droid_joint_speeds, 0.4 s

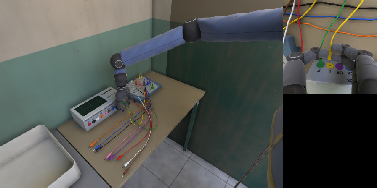R joints 77 20 -100 68 -73 -12 53, 899 -135 46, 6 -9 -99, 10 99 -8, 2, tips 0 -13 158, 15 11 160, -15 13 161. Torso joints 931. Base. Camera 309 452 778, 48 -64 -60, -81 -59 -2

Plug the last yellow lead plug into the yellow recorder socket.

[0.00, -0.01, 0.00, -0.02, 0.01, 0.00, -0.02, 1.00, 0.000, -0.005, 0.005, 0.000, 0.006, 0.004, 0.000, 0.005, 0.004, 0.000, 0.000, 0.000, 0.000]
